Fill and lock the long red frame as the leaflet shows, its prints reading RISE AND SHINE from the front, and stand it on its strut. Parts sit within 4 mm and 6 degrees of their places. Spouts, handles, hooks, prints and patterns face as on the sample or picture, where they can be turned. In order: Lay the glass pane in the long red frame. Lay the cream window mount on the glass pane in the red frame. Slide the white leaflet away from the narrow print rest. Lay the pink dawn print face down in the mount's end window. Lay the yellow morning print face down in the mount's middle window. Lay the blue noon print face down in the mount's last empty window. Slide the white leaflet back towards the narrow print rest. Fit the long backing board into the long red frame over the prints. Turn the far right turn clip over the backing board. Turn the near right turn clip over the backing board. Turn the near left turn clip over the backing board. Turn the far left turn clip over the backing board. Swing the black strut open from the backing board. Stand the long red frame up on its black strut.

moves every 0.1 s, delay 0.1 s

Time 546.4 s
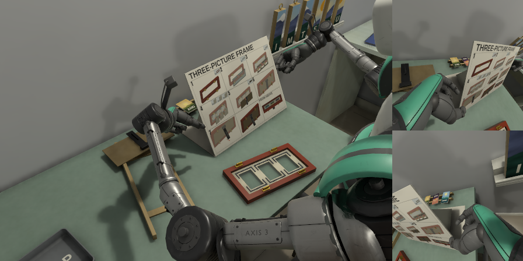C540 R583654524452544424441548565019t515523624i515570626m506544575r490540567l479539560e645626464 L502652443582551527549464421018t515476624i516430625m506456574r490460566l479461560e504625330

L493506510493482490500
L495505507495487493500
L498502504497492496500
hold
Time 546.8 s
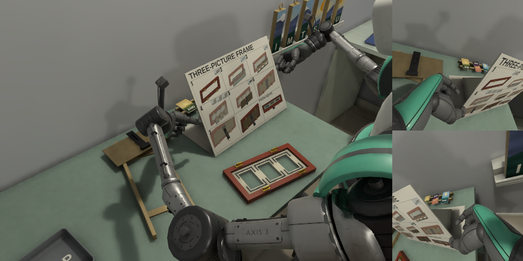C540 R583654524452544424441548565019t515523624i515570626m506544575r490540567l479539560e645626464 L500654447581543540559452435018t515476624i516430625m506456574r490460566l479461560e504626330

hold
R500500499 L500500500
R498501496 L503502501
R496503493 L507503503
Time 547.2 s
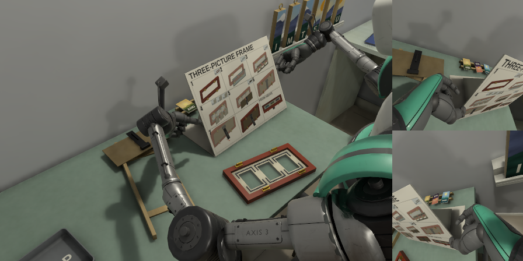C540 R583654523452544424441548565019t515523624i515570626m506544575r490540567l479539560e645626464 L500654447580544541559451436018t515476624i516430625m506456574r490460566l479461560e505626330

R494505490 L510505505
R493506488499500500500 L512506506
R492507487 L513506506
R492507487 L513506506
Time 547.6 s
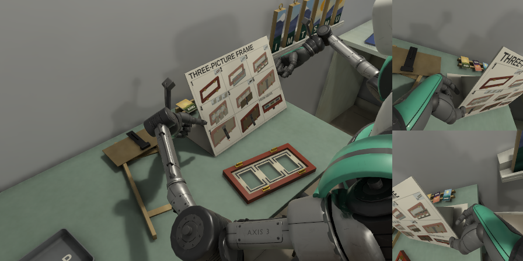C540 R580657518453544423441549564019t515523624i515570626m506544575r490540567l479539560e647630460 L505657449580544541559451436018t515476624i516430625m506456574r490460566l479461560e506628332

R494506489 L511506506
R495504491 L508504504
R497502495 L504502502
hold
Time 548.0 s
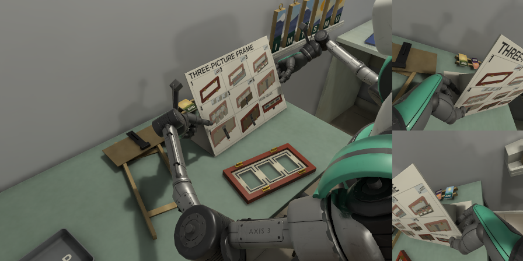C540 R577659514453543423441549564019t515523624i515570626m506544575r490540567l479539560e648633458 L508659451580544541559451435018t515476624i516430625m506456574r490460566l479461560e507629333

hold
Rt500503500i500497500 Lt500498500i499501500
Rt500505500i500495500 Lt500495500i499503500
Ri500495500
Rt500504500i500494500 Lt500496500i500504500
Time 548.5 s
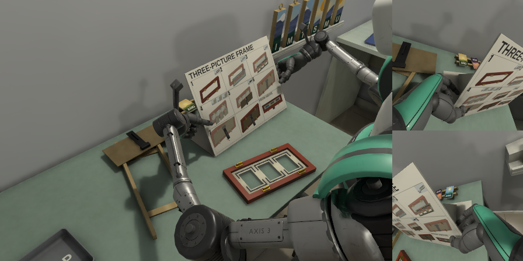C540 R577659514453543423441549564013t515527624i516566626m506544575r490540567l479539560e648633458 L508659451580544541559451435013t515473624i515432625m506456574r490460566l479461560e507629333

Rt500504500i500494500 Lt500497500i500504500
Rt500504500i500494500 Lt500497500i500504500
Rt499504500i500494500 Lt500497500i500504500
Rt499504500i500494500 Lt500497500i501504500
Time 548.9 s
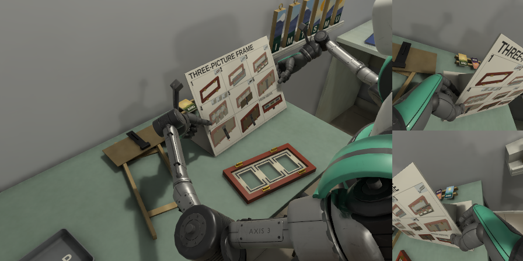C540 R577659514453543423441549564005t515532624i516559626m506544575r490540567l479539560e648633458 L508659451580544541559451436008t515469624i515436625m506456574r490460566l479461560e507629333

Rt500504500i501494500 Lt500497500i501504500
Rt500504500i501493499 Lt500497500i501504500
Rt500504500 Lt500497500i500504500
Rt500504500 Lt500497500i500504500
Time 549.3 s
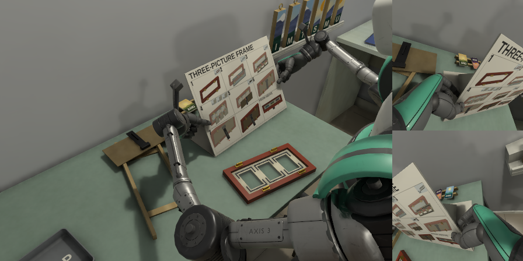C540 R577659514453543423441549564000t515536624i517552626m506544575r490540567l479539560e648633458 L508659451580544541559451436002t515466624i516441625m506456574r490460566l479461560e507629333

Rt500501500i500499500 Lt500497500i500504500
Rt501504498i501495498m500500499r500500499l500500499 Lt499496500i500504500
Rt501508497i502490497m500500497r500500497l500500497 Li500504500
Rt501510497i502490496 Li501504500
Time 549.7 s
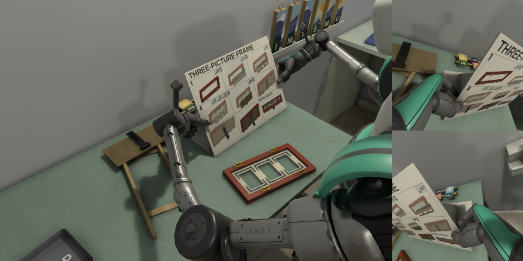C540 R577659514453544423441549564000t515537624i517552625m506544573r490540565l479539559e648633458 L508659451580544541559451435000t515463624i516446626m506456574r490460566l479461560e507629333

Rm500500497r500500497l501500497 Lt500498499i500502499
Ri501490496m500500497r500500497l501500497 Lt501494498i501505498m500500498r500500498l500500498
Rm500500497r500500497 Lt501490496i501508496m500500497r500500497
Rm500500497r500500497l500500498 Lt501491497m500500497r500500497l501500497
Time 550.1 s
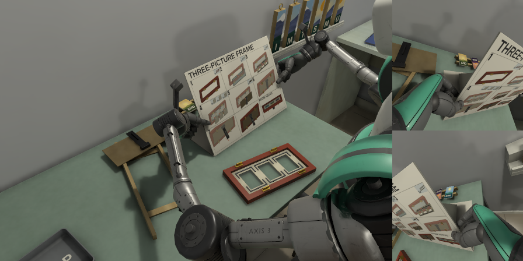C540 R577659514453543423441549564000t515538624i517551625m506544569r491540561l479539555e648633458 L508659451580544541559451436000t515461624i517447625m506456573r490460565l479461558e507629333

Rm500500497r500500497l500500498 Li501508497m500500497r500500497
R502499499 L501500500m500500497r500500497l501500497
R508499498500501500500m500500497r499501497l500501498 L505500500500501500500m500500497r500500497
R516499497500502500500 L511499501500502500500m500500497r500500497l500500498
R525499496500503500500m500500497 L518499503500503500500m500500497r500500497l500500498e500499501
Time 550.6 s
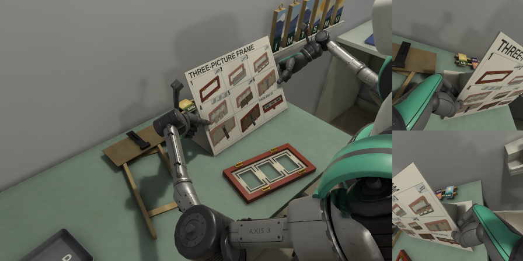C540 R579659514452544424442549565000t515538624i517551625m506544566r490540558l479540552e650633456 L510659451581544540558451435000t516461624i517447625m506456568r490460561l479461555e507629333

R532499494500504500500m500501498r500501499l500501499 L524499504500504500500
R535499493500504500500 L525499504500505500500t500492498m500500497r500499498l500499498
R536499493499504500500 L525499504501505500500
R535499493499504500500m500500499r500502499 L525499504501504500500
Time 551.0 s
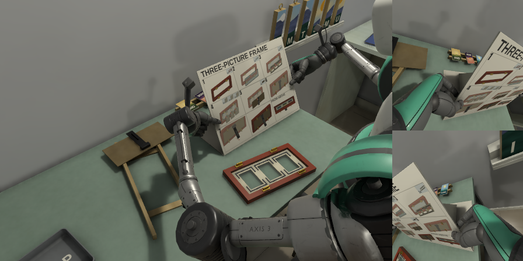C540 R593659511447544427446548569000t515538624i517551625m506545563r490541557l478541551e660635449 L520659453583544535554451431000t515461624i516447625m506456565r491460558l479460553e508630335

R534500493500504500500 L524499504500504500500m500499498r499499499l500499499
R534500493500503501500 L525499504500504500500
R534500493500503500500 L525500504500504500500
R534500493500504500500 L525500504500504500500r500499499l500499499
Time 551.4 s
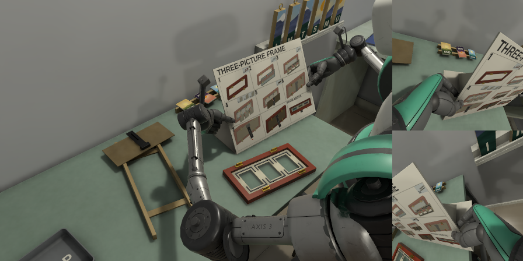C540 R608659508443543430450548572000t515538624i517551625m506545562r490543556l478541551e667637441 L531658455585543530550452428000t515460624i516447625m506455563r490459557l478459552e510631337

R533500493500504500500 L524500504500504500500
R527501494499503500500 L519500503500503500500
R519501496t500507498i501492497 L514500502500502500500t500494498i501507498r500499500
R510500498500500500500t500502499i501497499 L507501501t500498499i500502499r499500500
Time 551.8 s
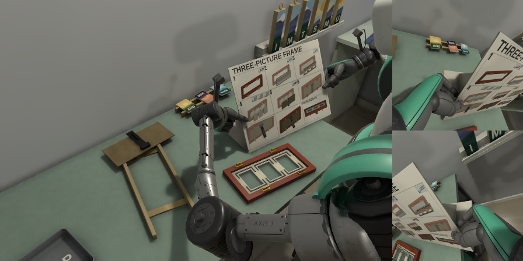C540 R620659505439543434454549574000t516538624i517551625m506545562r490543556l478541551e671637436 L541658456586543525546452425000t515460624i516447625m506455563r490458556l478458551e512632340

R504500499500500500500t500499500i500501500 L502500500500501500500t500501500i500499500r500501500
Rt500499500i500501500 L500500500t500501500r500501500
Rt500498500i500502500 Lt500502500i500498500
Rt500498500i500502500 Lt500502500i500497500
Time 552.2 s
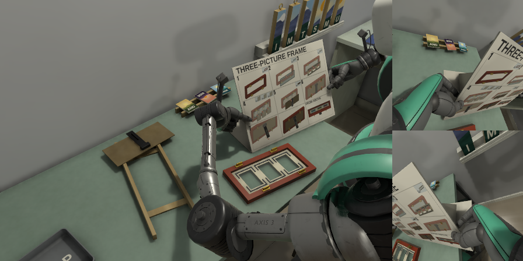C540 R622659505439543434454549574000t516536624i517553626m506545562r490543556l478541551e671637435 L542659456587543524545452425000t516462624i516446625m507455563r490459556l478458551e513632340

Rt500495500i499507500m500500502r500499501l500499501 Lt500506500i499494500m500500502r500500502l500501501
Rt499489500i498513500r500499502l501498503 Lt500511500i499488500r500501504l501502503
Rt499489500i498514500m500499507r500498506l500498505 Lt500511500i499488500m500501507r500499505l501502506
Rt500493500i499510500m500497506r500499504 Lm500501504r500501506l500501504
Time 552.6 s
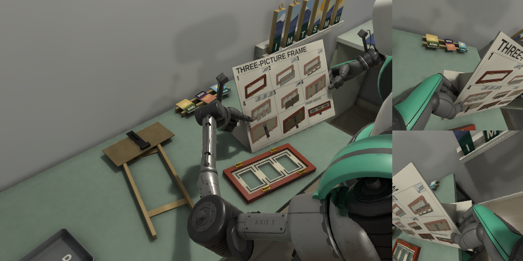C540 R622659505439543434454549574010t515529624i516562625m506545564r490542558l479540553e671637436 L542659456587543524545452425009t515470624i516437625m507455565r490459559l478460553e513632340

Rm500499507r500497504l500500502 Lm500501507
Rm500500505r500498503l501500502 Lm500500505r500502503l500500502
Rr500499503 Lm500500505r500500502
Lr500500502
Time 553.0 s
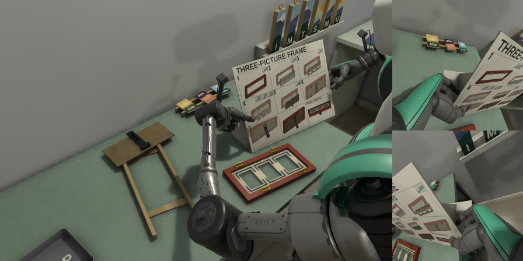C540 R622659505439543434454549574017t515524624i515570626m506543573r490539563l479539557e671637436 L542659456587543524545452425017t515475624i515431625m507456573r490460564l478460557e513632340

Rm500500501l500500502 Ll500500502
Rr500501501
Rr500501501
Rr500501501 Ll501501501
hold
R501499501 L499499500
R503497504 L495497498
